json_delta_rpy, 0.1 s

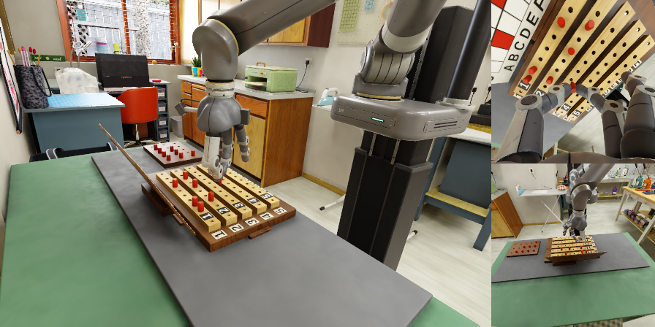R 572 -4 108, -5 -5 -100, -73 -68 7, 6, tips 0 -15 175, 30 94 176, 0 14 177, -30 100 175. Camera 817 528 362, -47 -80 -37, -87 49 6

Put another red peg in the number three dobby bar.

{"arm": {"position": {"x": -0.4, "y": 0.3, "z": -2.2}, "grip": 0.00}}
